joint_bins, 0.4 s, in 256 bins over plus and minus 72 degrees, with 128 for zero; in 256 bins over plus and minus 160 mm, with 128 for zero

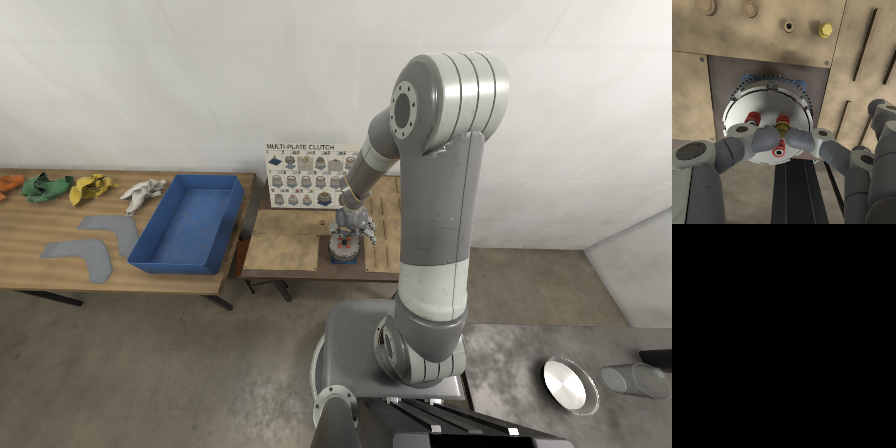R joints -10 28 7 128 -15 28 103, 457 117 110, 0 0 -100, 6 -100 0, 4, tips 0 -16 158, 30 98 175, 0 11 161, -30 96 176. Torso joints 844. Camera 11 159 874, 55 1 -84, 3 -100 0

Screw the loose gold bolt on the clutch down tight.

119 128 118 128 140 127 156 0 128 128 128 128 128 128 128 128 128 128 128 128 128
